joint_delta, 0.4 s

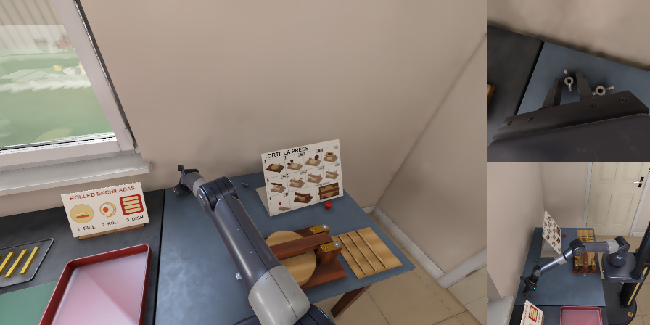R joints -18 83 29 17 35 151, 792 277 817, 47 33 -82, 58 -82 0, 31. Torso joints 527. Base. Camera 26 133 1566, 76 -20 -61, -25 -97 0

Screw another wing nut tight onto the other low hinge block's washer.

R501500500503500498477
